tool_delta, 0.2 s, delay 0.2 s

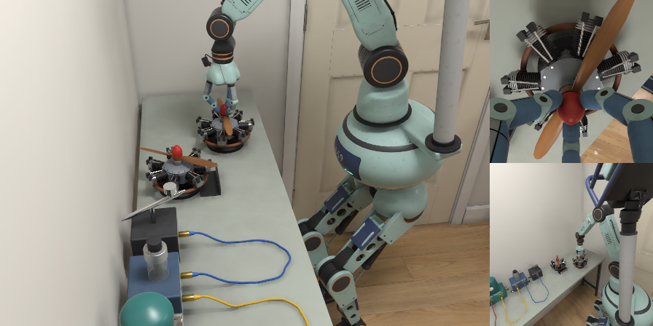R -62 697 1292, 0 100 0, 99 0 12, 22, tips 0 -19 146, 16 9 146, -18 10 146. Base. Camera 1618, 0 57 82, 100 0 0

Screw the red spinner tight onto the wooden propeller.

R499500501500500500502t500498500i502501500m498501500 B500500500
